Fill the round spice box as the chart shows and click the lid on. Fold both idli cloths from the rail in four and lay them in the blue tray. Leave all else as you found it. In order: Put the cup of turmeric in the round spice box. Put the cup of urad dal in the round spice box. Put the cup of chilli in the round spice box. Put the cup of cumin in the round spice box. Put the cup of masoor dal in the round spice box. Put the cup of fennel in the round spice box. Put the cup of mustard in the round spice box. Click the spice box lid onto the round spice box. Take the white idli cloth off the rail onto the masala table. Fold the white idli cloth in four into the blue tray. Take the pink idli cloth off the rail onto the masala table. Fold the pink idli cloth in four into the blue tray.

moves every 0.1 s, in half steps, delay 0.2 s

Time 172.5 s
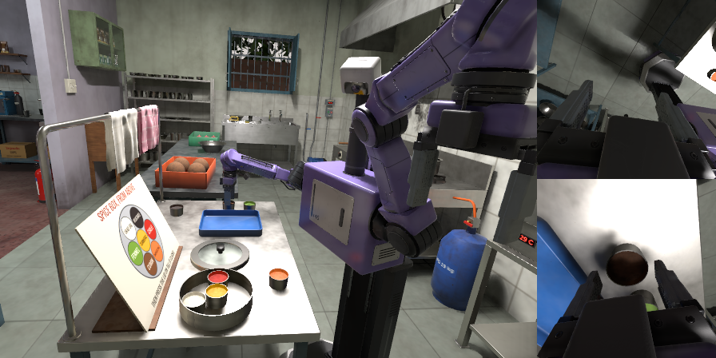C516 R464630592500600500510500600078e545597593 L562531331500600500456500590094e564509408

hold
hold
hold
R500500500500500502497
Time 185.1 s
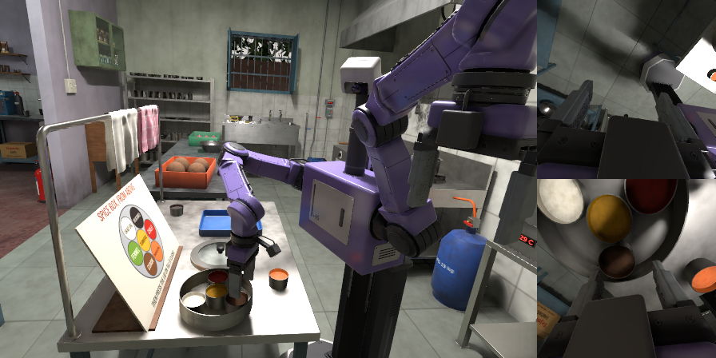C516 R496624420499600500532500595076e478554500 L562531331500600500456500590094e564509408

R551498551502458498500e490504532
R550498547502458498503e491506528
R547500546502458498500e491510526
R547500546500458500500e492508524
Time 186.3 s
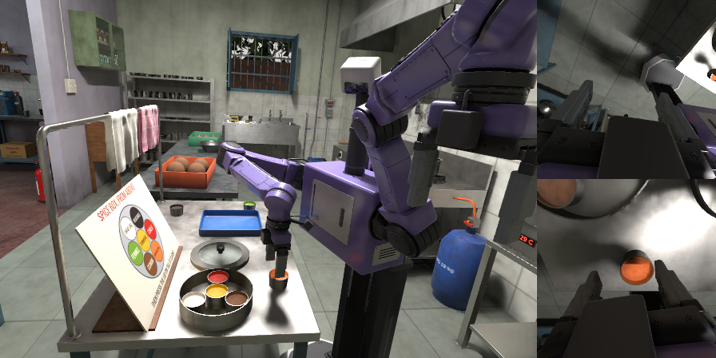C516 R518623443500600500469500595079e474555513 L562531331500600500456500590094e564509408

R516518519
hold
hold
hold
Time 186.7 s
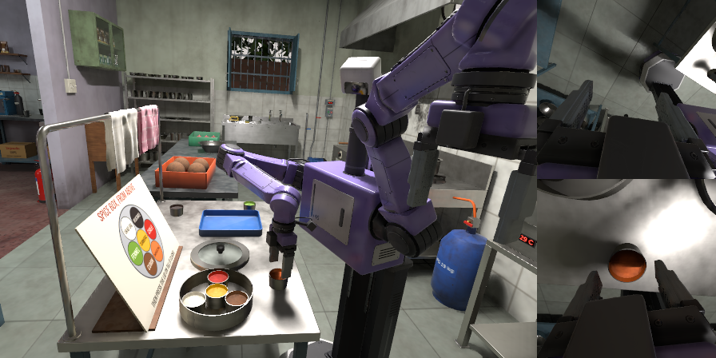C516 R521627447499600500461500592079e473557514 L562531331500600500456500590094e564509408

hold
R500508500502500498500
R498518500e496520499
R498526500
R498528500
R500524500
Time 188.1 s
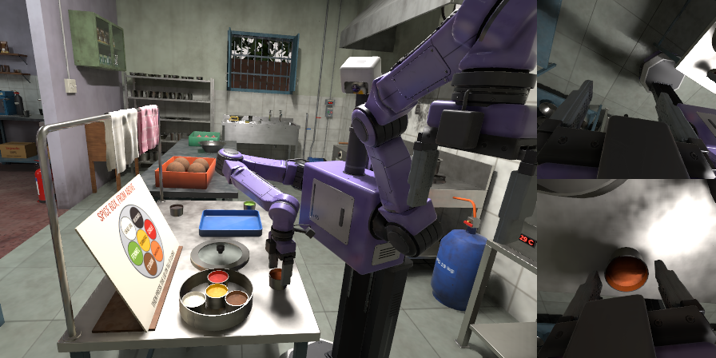C516 R521633447501600501461500592079e472562513 L562531331500600500456500590094e564509409

hold
R500500500500500500497
hold
R500500500500500500497
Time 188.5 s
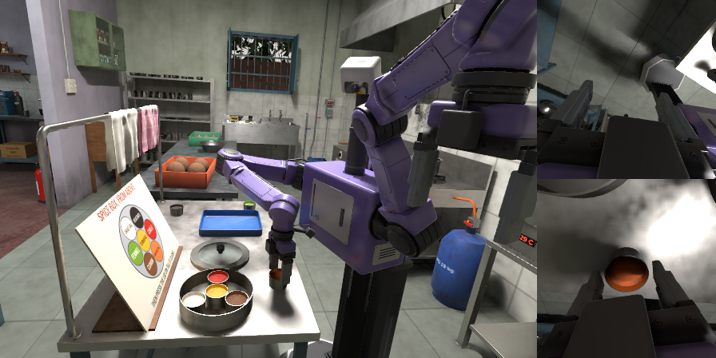C516 R521633447501600501461500592073e472562513 L562531331500600500456500590094e564509409

hold
R500500500500500500497
hold
R500500500500500500497
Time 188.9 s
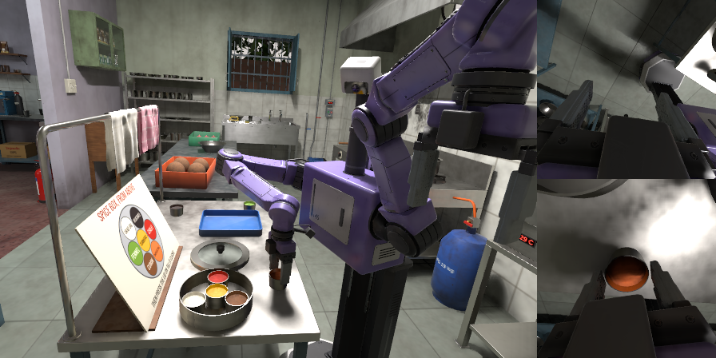C516 R521633447501600501461500592064e472562513 L562531331500600500456500590094e564509409

hold
R502500500500500500497
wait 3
R500486500
R498474500
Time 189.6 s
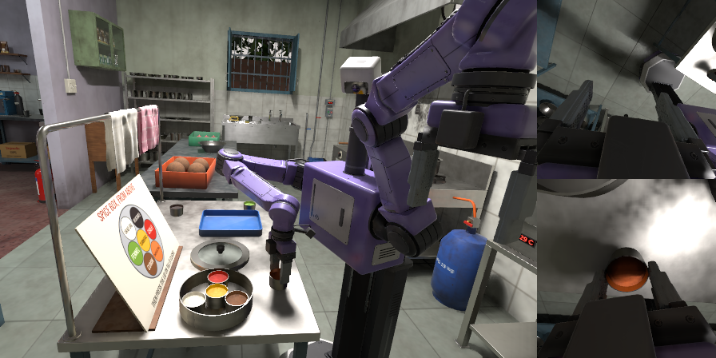C516 R521633447501600501461500592062e473562513 L562531331500600500456500590094e564509409

R498454498498498500500e502478512
R493442497498496500500e505474513
R482432491498492500500e505472515
R465430486500490500500e505472517
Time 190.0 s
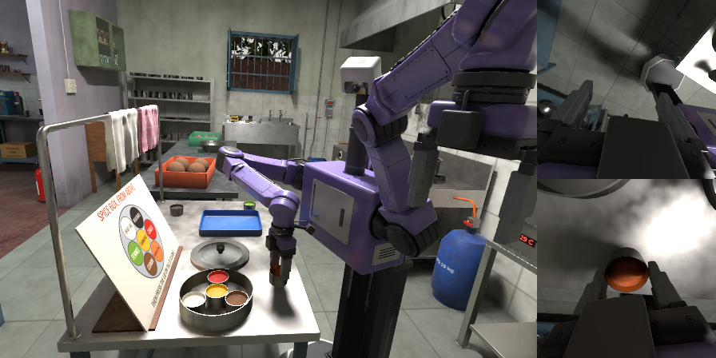C516 R521629447501600500460500592062e473559514 L562531331500600500456500590094e564509409

R447442478500486500500e503484516
R436462472500486500500e500498510
R428480465500484500500e497510505
R421492462500486500500e496518499
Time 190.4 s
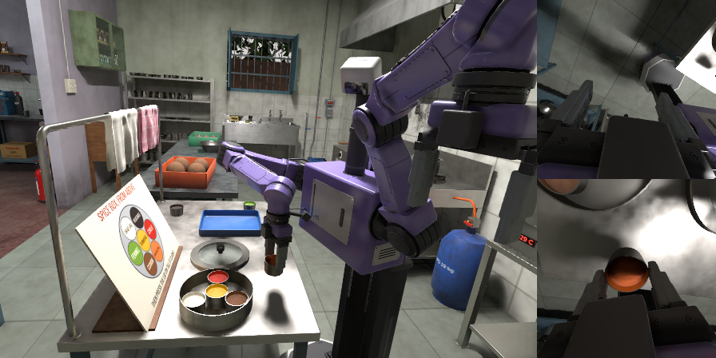C516 R517619445500600500456501590061e473556517 L562531331500600500456500590094e564509408

R417498461500486500500e497522493
R417502461500486500500e496524491
R421504462500486502500e496526489
R430508466500488502500
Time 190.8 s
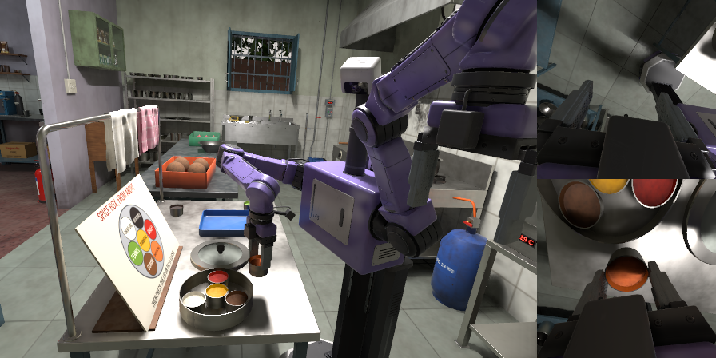C516 R504617439501600500448501585061e473558517 L562531331500600500456500590094e564509409

R444512472500490502500
R457514480
R473510489
hold
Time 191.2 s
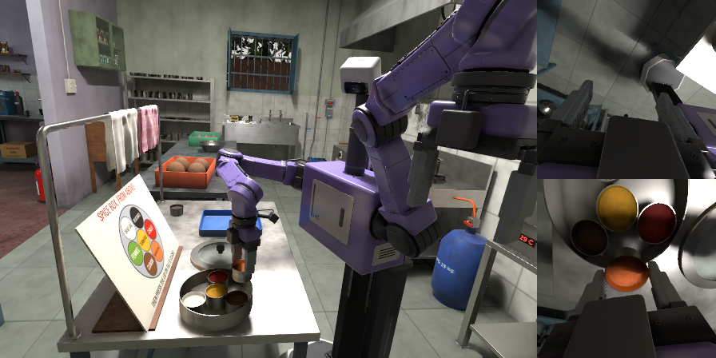C516 R494618434501600500443500582061e472561515 L562531331500600500456500590094e564509409

hold
hold
hold
R500502500
R500506500500498500500
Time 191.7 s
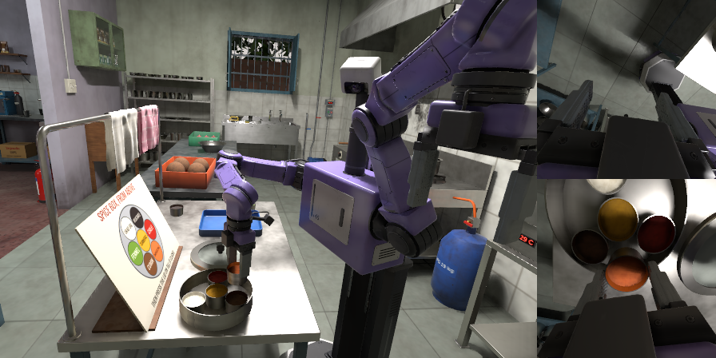C516 R491619432500600500442500581062e472562514 L562531331500600500456500590094e564509409

R500512500
R502514500
R502516498
R502514500
R500514500
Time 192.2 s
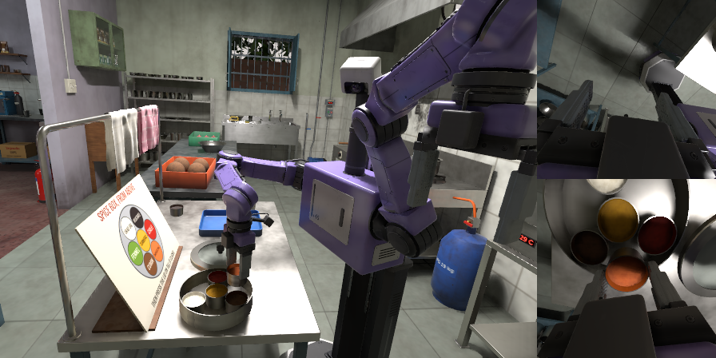C516 R490620432500600500441500581062e472563514 L562531331500600500456500590094e564509409

R500514500
R500516500
R500516500e498516500
R500516500498500500500
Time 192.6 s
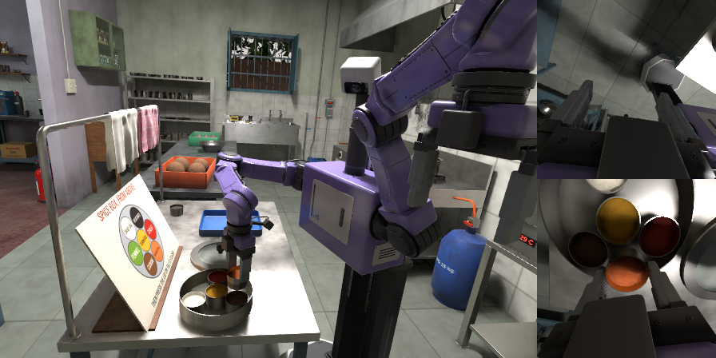C516 R491623432500600500441500581062e472564514 L562531331500600500456500590094e564509409

R500514500
R500514500
R500514500
R500516500
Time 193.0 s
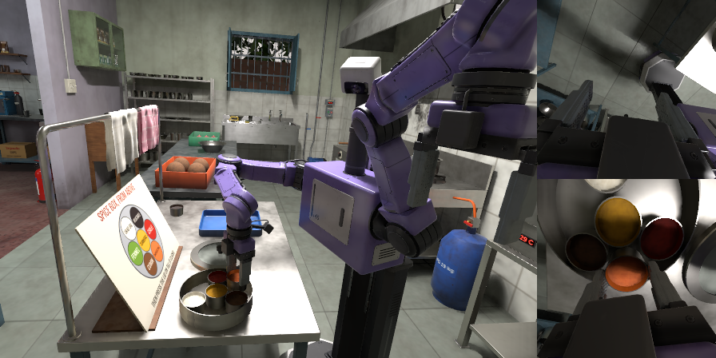C516 R491626432500600500441500581062e472567514 L562531331500600500456500590094e564509409

R500516500
R500514500
R500510500
hold
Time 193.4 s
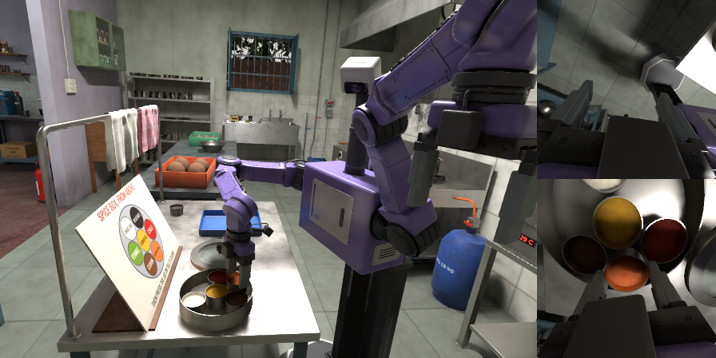C516 R491628432500600499441501581062e472568514 L562531331500600500456500590094e564509409

hold
hold
R500500500500500500506
hold
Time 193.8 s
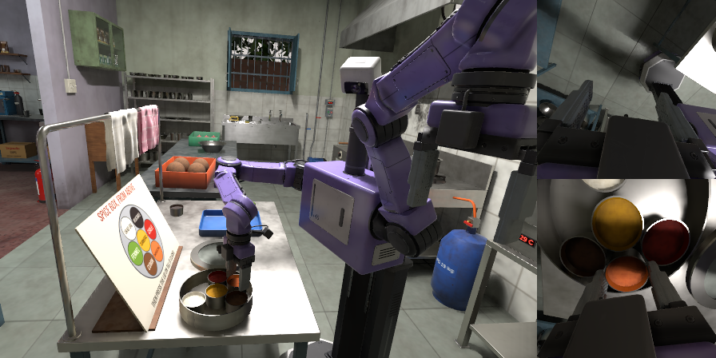C516 R490630432500600499441501581062e472568514 L562531331500600500456500590094e564509409

hold
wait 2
R500496502
R500490502
R500482502
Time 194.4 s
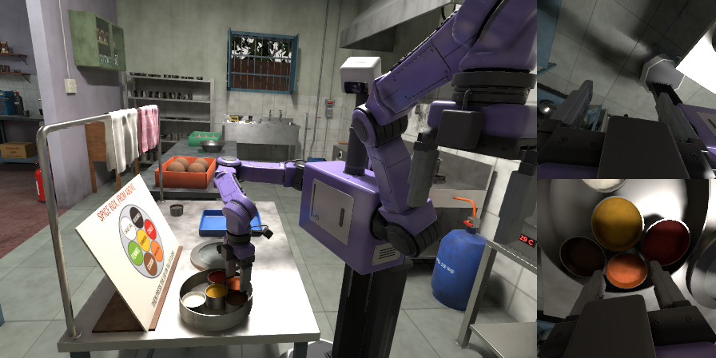C516 R490630432500600499441500581068e472568514 L562531331500600500456500590094e564509409

R500474500
R500470500e502488498
R502470500
R500478500
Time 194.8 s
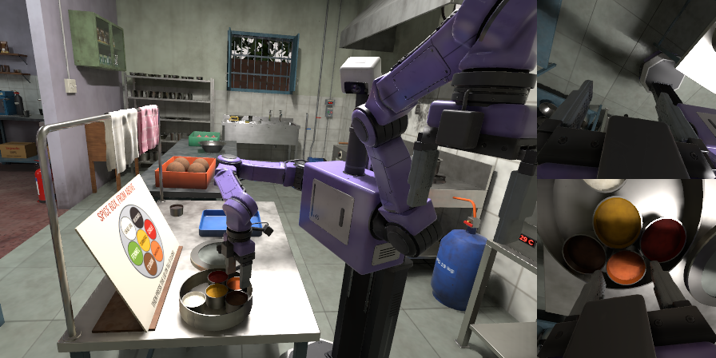C516 R491627432500600499441501581068e472567514 L562531331500600500456500590094e564509409

hold
hold
R500498500
hold
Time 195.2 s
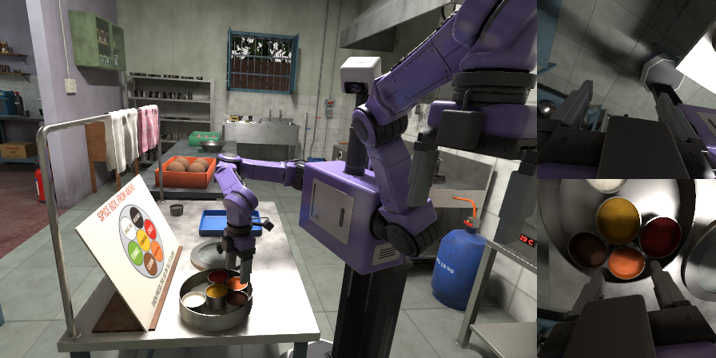C516 R491624432500600499441501581068e472565514 L562531331500600500456500590094e564509409

hold
R496496511
R490490524500502500503
R482484542
R476480555502504500500e498492553
R471478571502506500500e500490573
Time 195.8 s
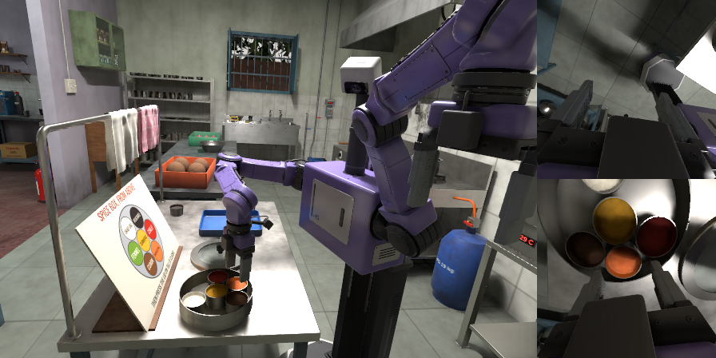C516 R490623434500600499442501581070e472565516 L562531331500600500456500590094e564509409

R465476584502508500500e503494589
R460478597e509494600
R456480608502506500500e516498613
R451484617502506500503e523506622
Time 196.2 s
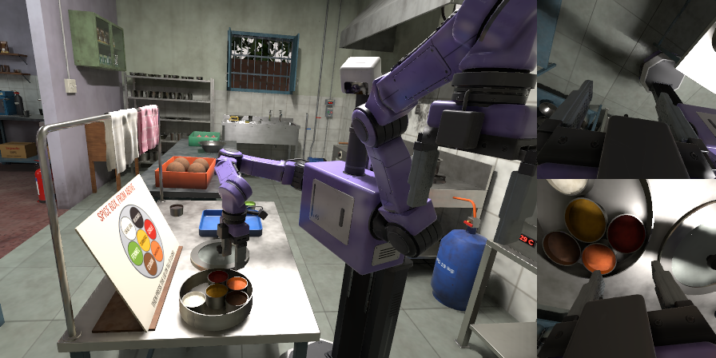C516 R486620443500600500444500583071e472563526 L562531331500600500456500590094e564509409

R450486620502506500500e531508620
R450488622502506500500e539514619
R450488622
R452490623502506500500
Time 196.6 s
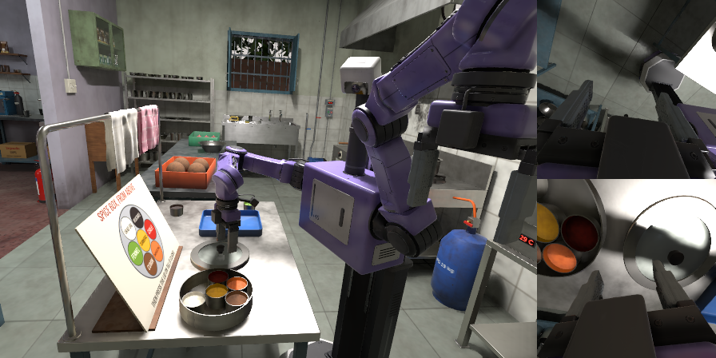C516 R477617463500600500447500585074e474564544 L562531331500600500456500590094e564509408

R457492624502506500503
R463494625502506500500
R469496626500506500500
R475496627500506500500
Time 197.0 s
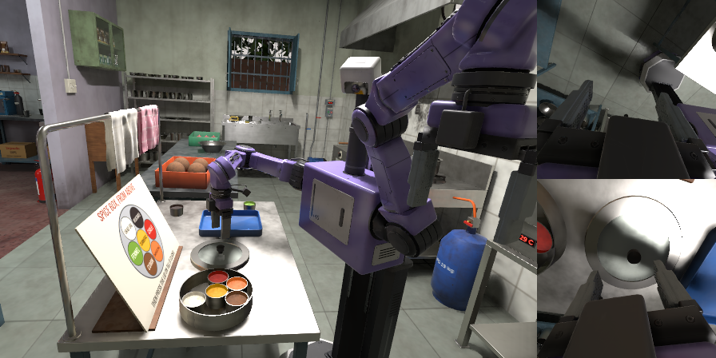C516 R470615482500600500449500586077e482566562 L562531331500600500456500590094e564509408

R482500628502506500500
R488500629502506500500
R493500632502506500503
R497502633502506500500
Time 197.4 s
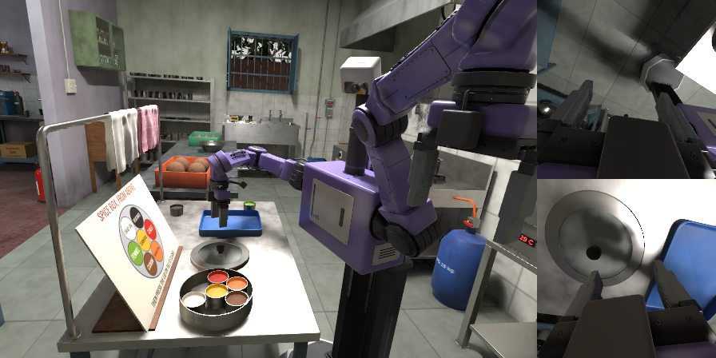C516 R466615499500600499452500588077e495569578 L562531331500600500456500590094e564509408

R499502635502506500500
R501502634502506500500e607526551
R503502634502508500500
R507504633
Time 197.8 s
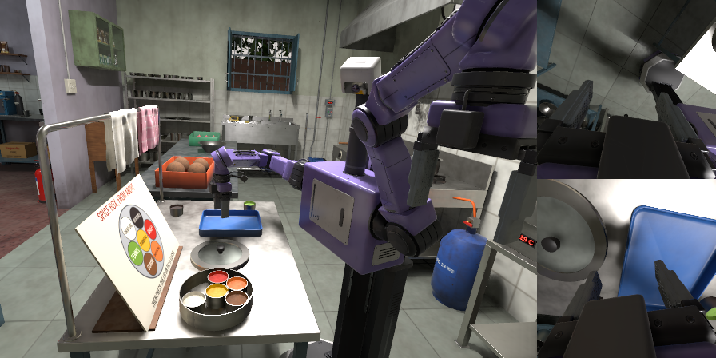C516 R465615522500600500455500589080e511574589 L562531331500600500456500590094e564509408

R509504633502508500500
R513504630
R516504625502506500500
R523506622
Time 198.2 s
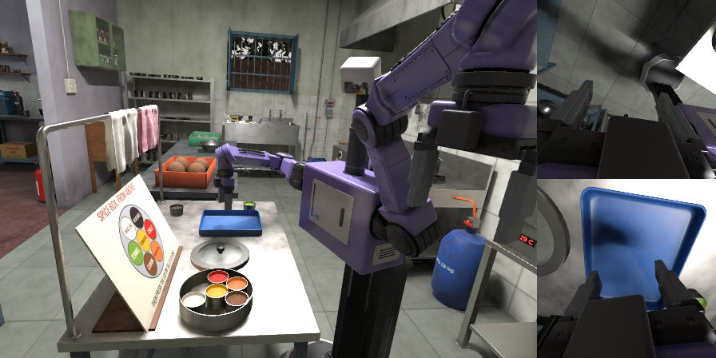C516 R466615543500600500458500591080e527578595 L562531331500600500456500590094e564509408

R533506620
R548508615
R560510611
R566512601
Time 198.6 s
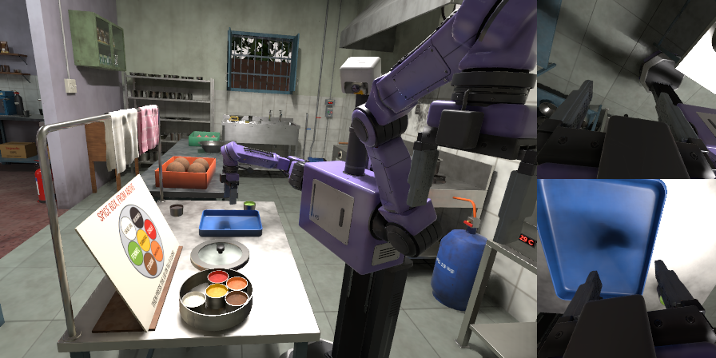C516 R470616562500600500460500592080e542581596 L562531331500600500456500590094e564509408

R567514593e588534479
R561514582e573534478
R553516573e559536477
R545518563
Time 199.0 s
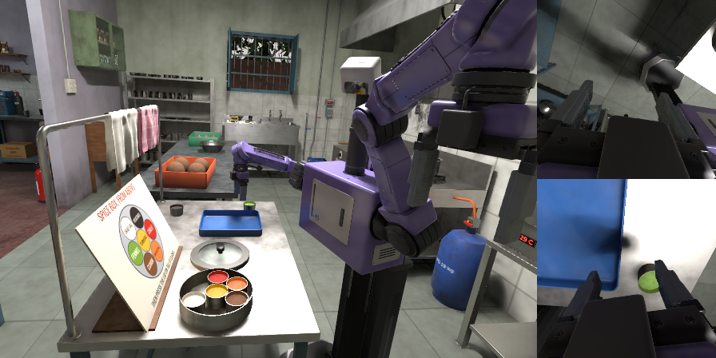C516 R480618578499600500460499592080e557586594 L562531331500600500456500590094e564509408

R537520554
R529524543
R521528537e526516487
R515532528e518514488
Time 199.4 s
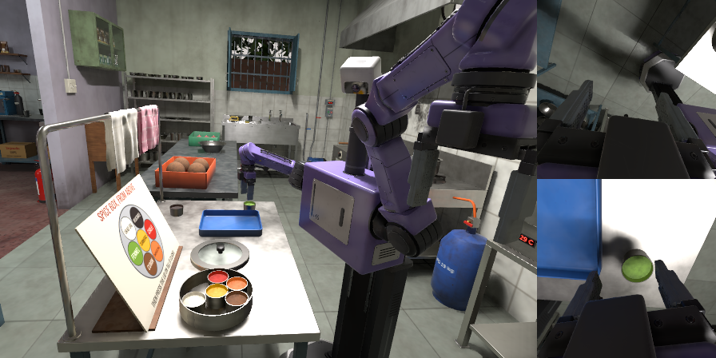C516 R486620587499600500460499592080e566592591 L562531331500600500456500590094e564509409

R512530520e515508491
R509522513
R503512507
hold
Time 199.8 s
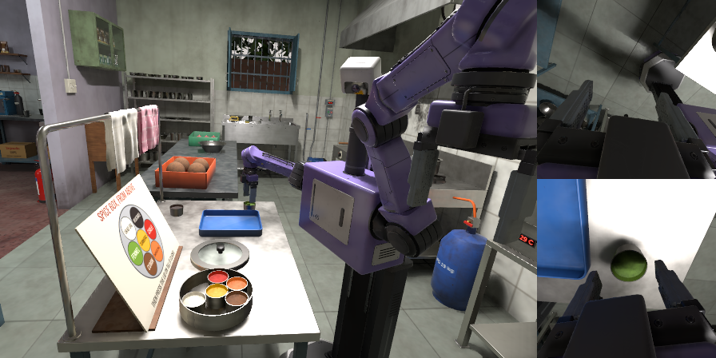C516 R489625592500600501460499592080e569594589 L562531331500600500456500590094e564509409

hold
hold
R502508500498502498500e507486503
R502518502e511472504
R504526501e520448506
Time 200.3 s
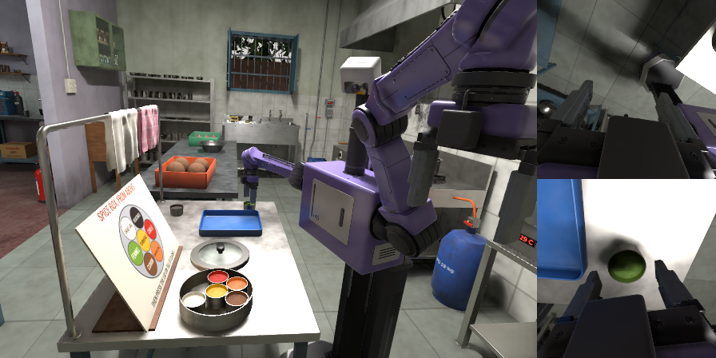C516 R489626593500600501460499592080e570595588 L562531331500600500456500590094e564509409

R502530502e520432508
R502526502e520436506
R502520502e513454504
hold
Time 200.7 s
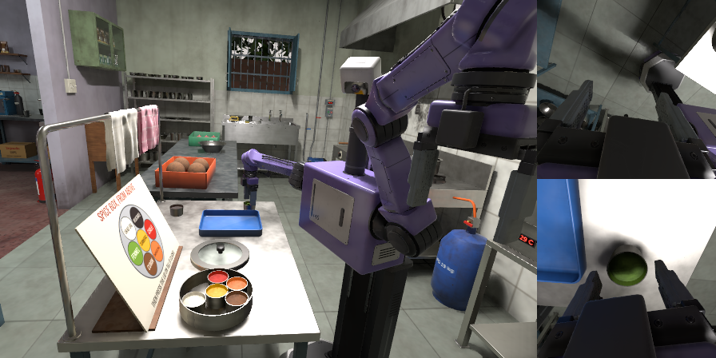C516 R490630593501600500461501592080e572589589 L562531331500600500456500590094e564509409

hold
R500502500
hold
hold
